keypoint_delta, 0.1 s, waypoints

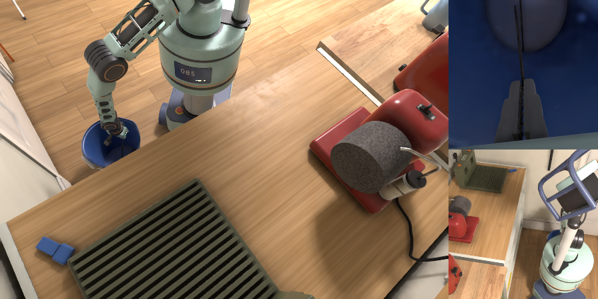R -396 1316 671, 3 99 11, -96 0 27, 2. Camera 1516, 9 90 43, 99 -10 0

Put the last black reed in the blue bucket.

R500524498495499504503499501
